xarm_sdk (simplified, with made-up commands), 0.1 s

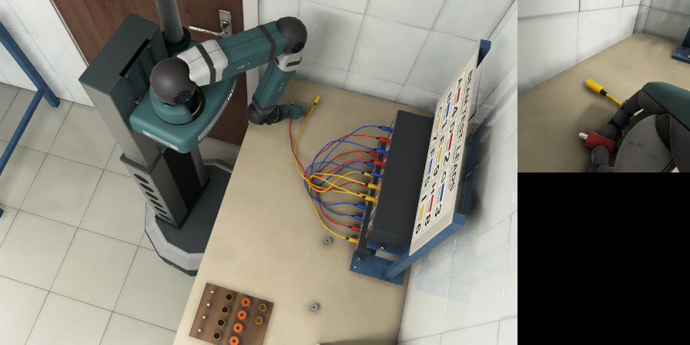R 250 357 816, -20 49 -85, 93 37 0, 1, tips 18 34 106, 18 58 107, 7 43 67. Base. Camera 575 -499 2420, -18 33 -93, 88 47 -1
arm.set_servo_cartesian([250.1, 357.5, 816.4, -179.7, -32.1, 111.6])
arm.set_gripper_position(11)
arm.move_thumb(17.8, 34.3, 105.7)
arm.move_index(18.4, 57.7, 107.1)
arm.move_middle(6.7, 43.3, 66.9)
base.move(0.0, 0.0, 0.0)

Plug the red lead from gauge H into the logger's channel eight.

arm.set_servo_cartesian([250.8, 356.9, 820.3, -179.8, -32.1, 111.6])
arm.set_gripper_position(0)
arm.move_thumb(17.9, 38.0, 103.4)
arm.move_index(19.3, 51.9, 104.0)
arm.move_middle(6.7, 43.3, 63.9)
